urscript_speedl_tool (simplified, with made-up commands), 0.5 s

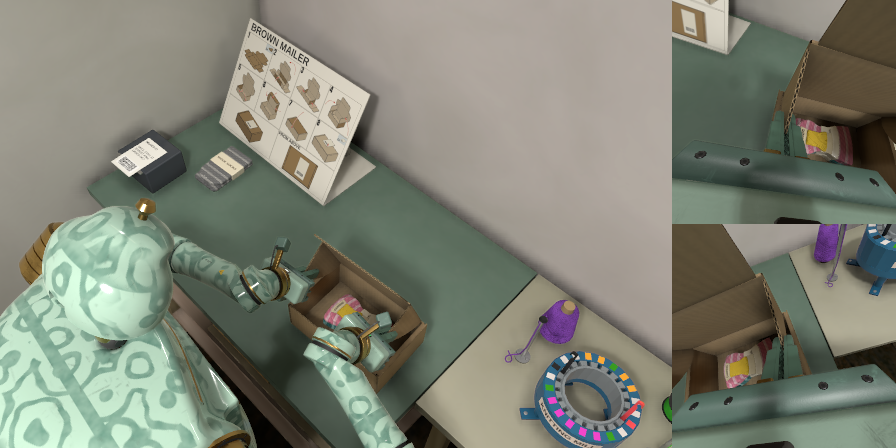R 111 1080 561, 58 65 50, 64 3 -77, 3. L -52 1100 726, 53 61 59, 76 -3 -65, 3. Base. Camera 1258, 0 79 62, 100 0 0

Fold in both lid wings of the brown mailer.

right: speedl(in_tool([-0.048, 0.007, 0.000, 0.07, 0.33, -0.06]), a=5)
right: rq_move(255)
left: speedl(in_tool([-0.043, -0.007, 0.004, -0.07, 0.33, 0.05]), a=5)
left: rq_move(255)
set_base([0.000, 0.000, 0.000])
